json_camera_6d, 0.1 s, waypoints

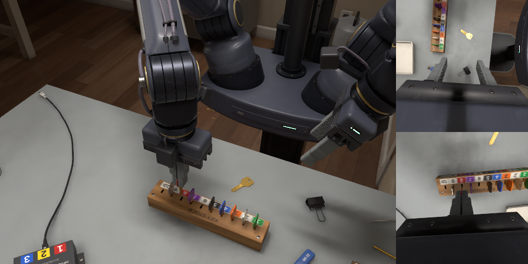R -34 87 676, 2 74 67, 89 29 -34, 1. L 196 21 604, -39 54 75, 44 -61 66, 60. Camera 609, -1 -74 -67
{"right": {"position": [-0.034, 0.087, 0.676], "rotation": [0.448, -0.604, 0.660, 0.894, 0.289, -0.342], "gripper": 0.001}, "left": {"position": [0.196, 0.021, 0.604], "rotation": [-0.809, -0.587, -0.001, 0.439, -0.606, 0.663], "gripper": 0.060}}

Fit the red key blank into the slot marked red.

{"right": {"position": [-0.034, 0.088, 0.677], "rotation": [0.448, -0.602, 0.662, 0.894, 0.289, -0.342], "gripper": 0.000}, "left": {"position": [0.195, 0.021, 0.604], "rotation": [-0.809, -0.588, -0.001, 0.439, -0.606, 0.663], "gripper": 0.060}}
